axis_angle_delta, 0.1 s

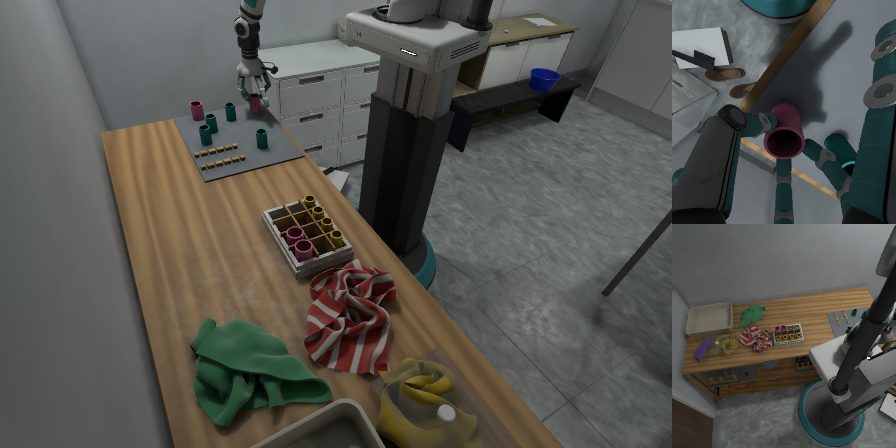R 240 -501 81, 0 0 -100, 87 -50 0, 39, tips 0 -26 146, 112 -36 130, 16 23 146, -16 23 146, -111 -36 131. Base. Camera 1054 738 769, -54 -50 -68, -71 70 5

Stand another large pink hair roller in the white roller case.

position: 0.8 1.5 3.4; gripper: 2.3; thumb: 0.0 1.1 -0.5; index: -0.6 0.2 0.5; middle: -0.6 -0.9 -0.4; ring: 0.7 -1.0 -0.5; little: 0.6 0.2 0.5
base: 0.0 0.0 0.0
